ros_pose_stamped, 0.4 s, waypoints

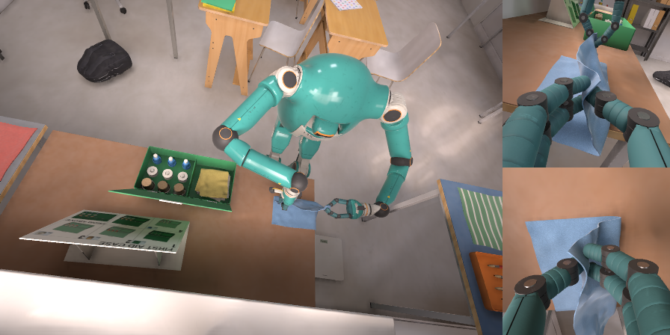R 457 -116 79, -1 10 -100, -100 1 1, 0, tips 0 -6 147, 12 5 147, -12 5 148. L 450 98 79, 9 -98 -20, -98 -13 16, 0, tips 0 7 146, 12 -4 147, -12 -4 148. Base. Camera 798 -401 1028, -45 12 -89, -11 98 18
right_pose: {position: {x: 0.4570, y: -0.1162, z: 0.0793}, orientation: {x: -0.704, y: 0.709, z: 0.036, w: 0.031}}
right_gripper: {position: 0.0000}
right_thumb: {thumb_x: 0.0000, thumb_y: -0.0059, thumb_z: 0.1466}
right_index: {index_x: 0.0115, index_y: 0.0053, index_z: 0.1467}
right_middle: {middle_x: -0.0115, middle_y: 0.0047, middle_z: 0.1481}
left_pose: {position: {x: 0.4502, y: 0.0978, z: 0.0787}, orientation: {x: 0.612, y: -0.472, z: 0.434, w: 0.463}}
left_gripper: {position: 0.0000}
left_thumb: {thumb_x: 0.0000, thumb_y: 0.0067, thumb_z: 0.1463}
left_index: {index_x: 0.0115, index_y: -0.0038, index_z: 0.1471}
left_middle: {middle_x: -0.0115, middle_y: -0.0038, middle_z: 0.1477}
base: {forward: 0.0000, left: 0.0000, turn_left: 0.000}

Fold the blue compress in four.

right_pose: {position: {x: 0.4865, y: -0.1165, z: 0.0562}, orientation: {x: -0.703, y: 0.709, z: 0.052, w: 0.016}}
right_gripper: {position: 0.0005}
right_thumb: {thumb_x: 0.0000, thumb_y: 0.0052, thumb_z: 0.1412}
right_index: {index_x: 0.0115, index_y: -0.0017, index_z: 0.1436}
right_middle: {middle_x: -0.0115, middle_y: -0.0057, middle_z: 0.1434}
left_pose: {position: {x: 0.4805, y: 0.0978, z: 0.0549}, orientation: {x: 0.620, y: -0.466, z: 0.425, w: 0.467}}
left_thumb: {thumb_x: 0.0000, thumb_y: -0.0037, thumb_z: 0.1417}
left_index: {index_x: 0.0115, index_y: 0.0036, index_z: 0.1441}
left_middle: {middle_x: -0.0115, middle_y: 0.0045, middle_z: 0.1440}
base: {forward: 0.0000, left: -0.0002, turn_left: 0.000}
